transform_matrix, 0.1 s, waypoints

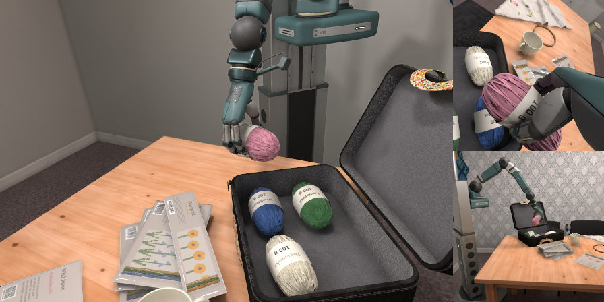R 467 -396 246, -5 27 -96, 51 -82 -26, 46, tips 15 14 125, 21 75 126, 4 74 126. Camera 1109 -613 580, -86 22 -46, 28 96 -8
matrix: 0.857 0.512 -0.055 0.467 0.507 -0.819 0.268 -0.396 0.092 -0.257 -0.962 0.246; gripper: 0.046; thumb: 0.015 0.014 0.125; index: 0.021 0.075 0.126; middle: 0.004 0.074 0.126

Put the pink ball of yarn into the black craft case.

matrix: 0.851 0.522 -0.057 0.513 0.516 -0.812 0.272 -0.364 0.096 -0.261 -0.960 0.232; gripper: 0.041; thumb: 0.015 0.016 0.125; index: 0.021 0.074 0.125; middle: 0.004 0.074 0.125
